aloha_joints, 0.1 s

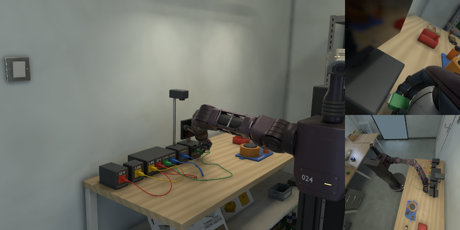R joints -39 98 -108 59 -136 -30 60, -181 -725 40, 3 -28 -96, -100 -8 0, 11, tips 11 28 103, 21 54 105, 5 51 105, -9 36 47, -18 35 43. Torso joints 573. Base. Camera 1111 382 574, -69 -70 -20, -71 70 1
[-0.683, 1.711, -1.889, 1.033, -2.381, -0.521, 1.043, 0.14, 0.011, 0.028, 0.103, 0.021, 0.054, 0.105, 0.005, 0.051, 0.105, -0.009, 0.036, 0.047, -0.018, 0.035, 0.043, 0.573, 0.000, 0.000, 0.000]

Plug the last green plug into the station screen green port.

[-0.694, 1.701, -1.871, 1.004, -2.414, -0.531, 1.074, 0.01, 0.021, 0.073, 0.069, 0.014, 0.022, 0.088, 0.003, 0.025, 0.089, -0.009, 0.035, 0.048, -0.018, 0.034, 0.044, 0.572, 0.000, 0.000, 0.000]
